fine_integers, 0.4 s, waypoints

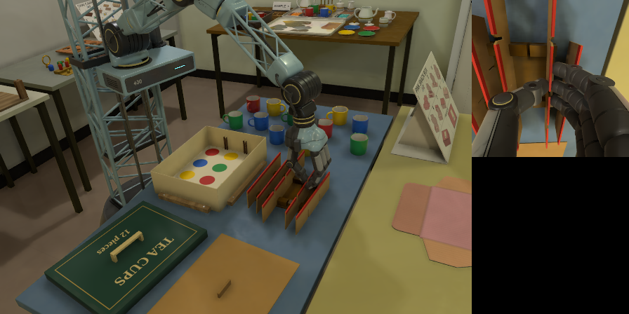R 929 26 72, 9 2 -100, 96 28 9, 0, tips 0 -13 177, 30 10 178, 0 10 178, -30 10 179. Base. Camera 1525 -778 767, -64 56 -52, 69 72 -8
92868,2628,7192,18448,24619,1098,0,0,-1346,17658,3034,965,17846,0,974,17849,-3034,983,17852,0,0,0

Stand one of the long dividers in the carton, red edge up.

92879,2634,8211,18450,24620,1097,0,0,344,16779,3034,224,17445,0,234,17449,-3034,245,17452,3,0,-5
